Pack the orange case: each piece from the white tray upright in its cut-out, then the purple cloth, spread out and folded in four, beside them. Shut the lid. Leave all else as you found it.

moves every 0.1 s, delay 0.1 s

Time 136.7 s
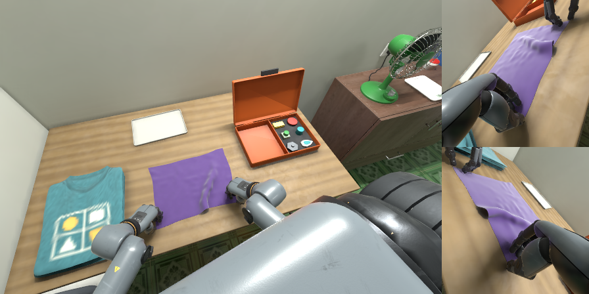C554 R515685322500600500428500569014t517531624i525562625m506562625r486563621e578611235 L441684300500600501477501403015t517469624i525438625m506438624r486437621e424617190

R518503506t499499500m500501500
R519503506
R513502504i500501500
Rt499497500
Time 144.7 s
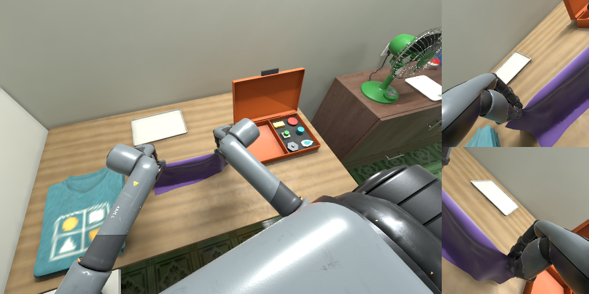C554 R502658364500600500453500588000t517531623i523546623m506547625r487547621e564621270 L437656345500600499514499401000t516460625i524446625m506448626r487452621e426617233

hold
R500500500
L500501500
hold
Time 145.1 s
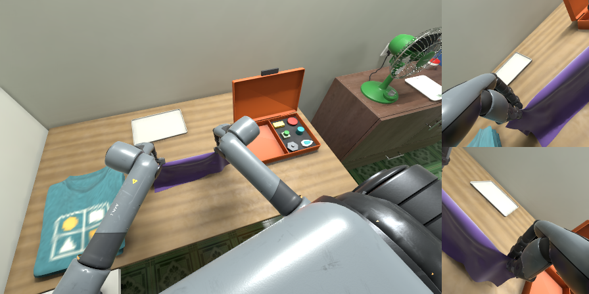C554 R502657364500600500453500588000t517531623i523546623m506547625r487547621e564621271 L437655346500600499514499401000t516460625i524446625m506448626r487452621e426617234

hold
hold
hold
hold
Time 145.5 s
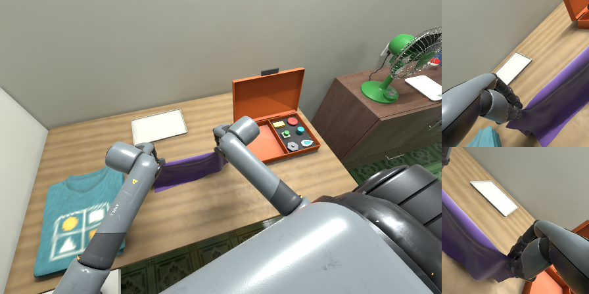C554 R502657364500600500453500588000t517531623i523546623m506547625r487547621e564621271 L437655346500600499514499401000t516460625i524446625m506448626r487452621e426617234

R504503486503500502500 L504503486503499500500
R509507472505500503500 L509507472506499501500
R513511460507500504500 L513512460509500501500
R515514456509500505500 L514515455511500501500
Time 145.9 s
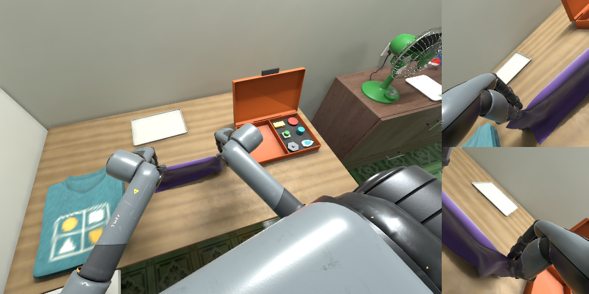C554 R504659358498600503453496588000t517531623i523546623m506547625r487547621e567621262 L439657340499600503515503401000t516460625i524446625m506448626r487452621e427619225

R515520457509500505500 L514521456511500502500
R513526461509500505500e511482447 L512526461510500502500
R511533465509500505500e511481458 L511533466510500501500
R510537469509499505500e499484464 L510536470511500501500
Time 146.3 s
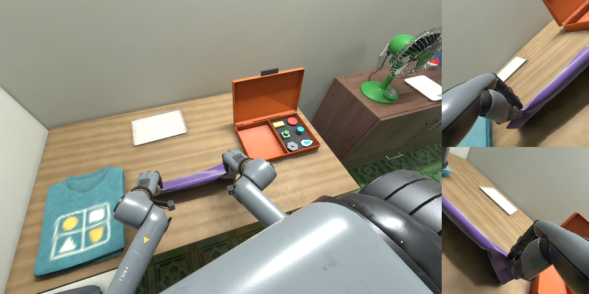C554 R509667342491598517454481587000t517531623i523546623m506547625r487547621e572615239 L444665323497598519514519403000t516460625i524446625m506448626r487452621e433622203

R507536475509499505500e483491467 L509536475510500502500
R505531480507500504500e474496474 L508532480508500501500
R502518489504500503500 L504520489
hold
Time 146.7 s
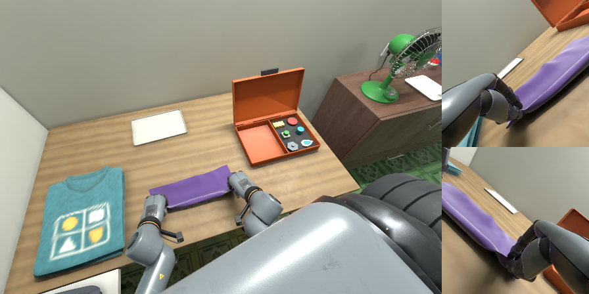C554 R512680332485595528455468583000t517531623i523546623m506547625r487547621e567611225 L447678314495595531514532406000t516460625i524446625m506448626r487452621e446621189

R500502501 L500501501500500500500
hold
hold
hold
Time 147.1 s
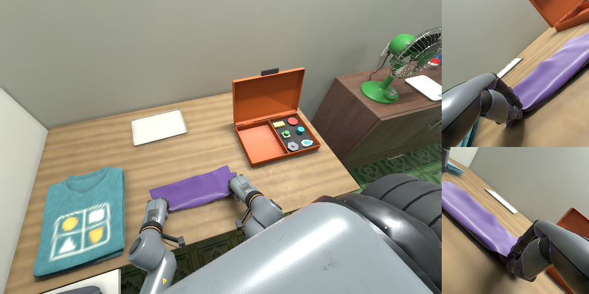C554 R513683330483594530456465583000t517531623i523546623m506547625r487547621e566610224 L448681312495594533514534407000t516460625i524446625m506448626r487452621e448620187

R500499498
R501500497t501506499i500503501m500505500r499508502
R502500495t500493500i502521503m500519501r498518502
R503500493t500483501i503530502m500529502r498526501
